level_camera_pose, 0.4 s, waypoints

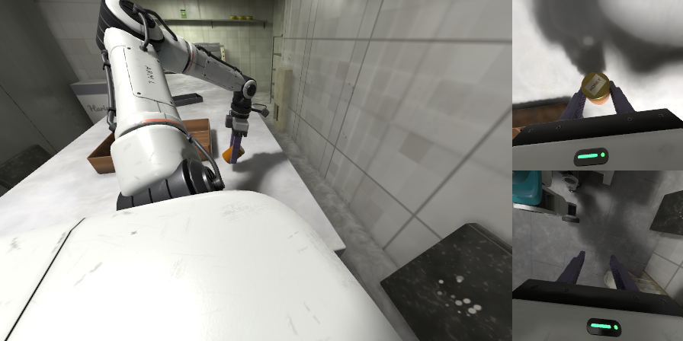R 323 313 -271, 0 100 0, 95 0 31, 61. L -93 375 574, -22 97 -4, 20 1 -98, 52. Base. Head 72 38. Camera 443, 0 62 79, 100 0 0
R581578182500600500595500531061 L477594393478597496520501402052 B500500500 E500500

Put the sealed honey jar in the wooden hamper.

L476592394496600500525501403042
